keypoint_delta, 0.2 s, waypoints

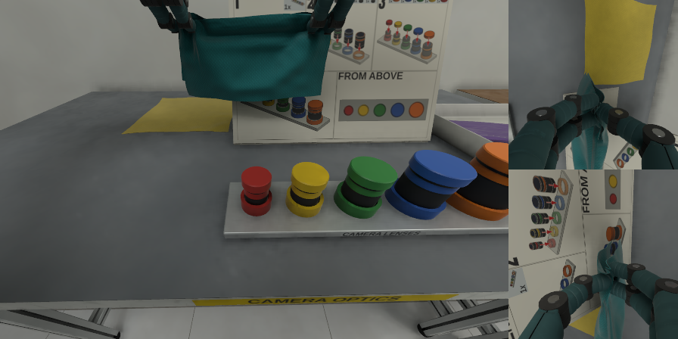R 92 -13 328, -1 90 43, 1 43 -90, 0, tips 0 10 140, 12 24 145, -12 23 145. L -100 -5 307, 0 90 43, -1 -43 90, 0, tips 0 12 144, 12 -2 145, -12 -1 145. Base. Head 0 40. Camera 196, 0 64 77, 100 0 0

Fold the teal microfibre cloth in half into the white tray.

R499500500501499499501499499t500502499i500497499m500497500 L499500499t500489495i500507497m500508496 B497464502
